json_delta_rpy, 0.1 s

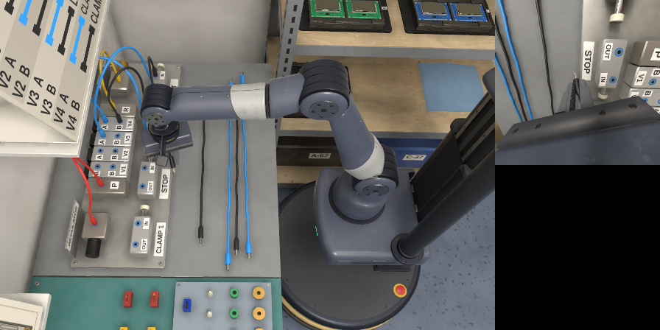R 573 -12 69, -1 4 -100, 95 31 0, 11. Base. Camera 426 545 1073, -4 -48 -88, -100 1 4

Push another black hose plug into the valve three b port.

{"arm": {"position": {"x": 13.6, "y": -10.2, "z": 9.0}, "rotation": {"roll": -4.7, "pitch": -1.5, "yaw": 1.2}, "grip": 0.00}}
